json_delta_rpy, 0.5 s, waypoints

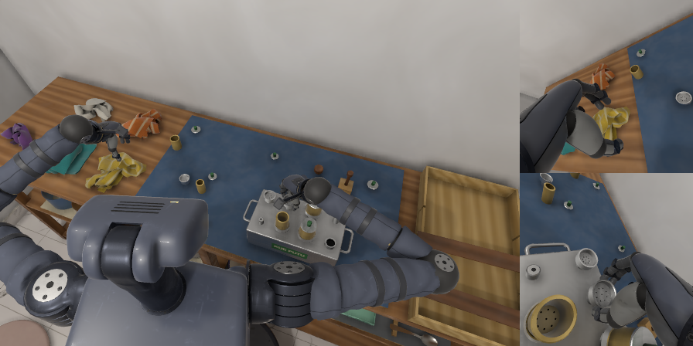R 424 -263 156, 0 0 -100, 92 38 0, 40, tips 15 19 124, 24 74 125, 6 74 125, -10 42 56, -22 42 51. L 552 278 270, 0 1 -100, -100 1 0, 59, tips 15 -9 124, 24 -84 125, 6 -84 125, -10 -40 66, -21 -39 59. Base. Camera -105 -173 1029, 59 1 -81, 0 -100 -1

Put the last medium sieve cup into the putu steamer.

{"right": {"position": {"x": -0.7, "y": 0.4, "z": -10.4}, "grip": 0.27, "thumb": {"thumb_x": 0.9, "thumb_y": 14.9, "thumb_z": -2.2}, "index": {"index_x": -0.9, "index_y": -7.5, "index_z": -1.2}, "middle": {"middle_x": 0.0, "middle_y": -7.5, "middle_z": -2.2}, "ring": {"ring_x": -0.5, "ring_y": -0.5, "ring_z": 0.5}, "little": {"little_x": 0.6, "little_y": -0.8, "little_z": 0.7}}, "left": {"position": {"x": -0.8, "y": 0.7, "z": 0.5}, "rotation": {"roll": 0.0, "pitch": 0.0, "yaw": -0.2}, "thumb": {"thumb_x": 0.1, "thumb_y": 0.3, "thumb_z": 0.0}, "index": {"index_x": 0.0, "index_y": -0.2, "index_z": 0.0}, "middle": {"middle_x": 0.0, "middle_y": -0.4, "middle_z": 0.0}, "ring": {"ring_x": 0.0, "ring_y": 0.0, "ring_z": 0.2}, "little": {"little_x": 0.4, "little_y": 0.2, "little_z": 0.0}}, "base": {"forward": 0.0, "left": 0.0, "turn_left": 0.1}}
